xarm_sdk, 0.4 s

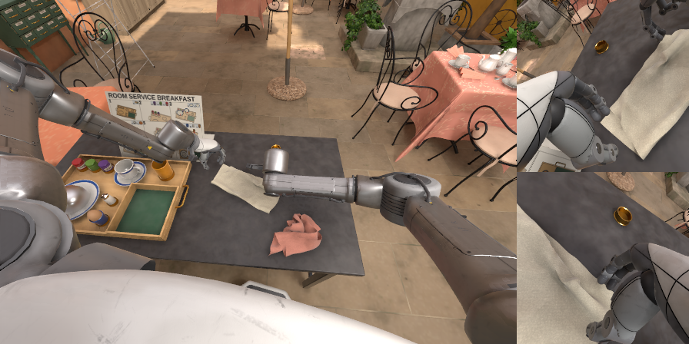R 563 77 866, -26 1 -97, 97 -2 -26, 59, tips 12 13 134, 26 88 135, 7 89 135, -11 43 71. L 575 329 916, -9 4 -100, -83 55 10, 43, tips 14 -21 134, 25 -80 135, 7 -80 135, -11 -44 71. Base. Head 14 54. Camera 127 21 1577, 56 14 -82, 25 -97 0
right.set_servo_cartesian([562.7, 77.0, 866.2, -165.1, 0.0, 88.5])
right.set_gripper_position(482)
right.move_thumb(12.5, 13.3, 134.1)
right.move_index(25.5, 88.1, 135.1)
right.move_middle(6.7, 88.6, 135.2)
right.move_ring(-10.7, 43.5, 71.5)
left.set_servo_cartesian([574.8, 329.1, 915.7, 174.5, -1.0, -123.3])
left.set_gripper_position(351)
left.move_thumb(13.8, -21.3, 133.9)
left.move_index(25.4, -80.4, 135.0)
left.move_middle(7.1, -80.4, 135.0)
left.move_ring(-10.7, -43.8, 71.0)
base.move(0.0, 0.0, 0.0)
head.move(14.4, 54.4)

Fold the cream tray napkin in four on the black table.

right.set_servo_cartesian([561.2, 82.3, 858.9, -165.1, 0.1, 88.5])
right.set_gripper_position(484)
right.move_thumb(12.0, 13.4, 134.0)
right.move_index(25.5, 88.3, 135.1)
right.move_middle(6.7, 89.2, 135.2)
left.set_servo_cartesian([599.4, 293.5, 892.4, 165.6, -0.2, -118.6])
left.set_gripper_position(349)
left.move_thumb(13.8, -21.5, 133.9)
left.move_middle(7.0, -80.0, 135.0)
left.move_ring(-10.7, -43.8, 70.4)
base.move(-0.1, -0.2, 0.0)
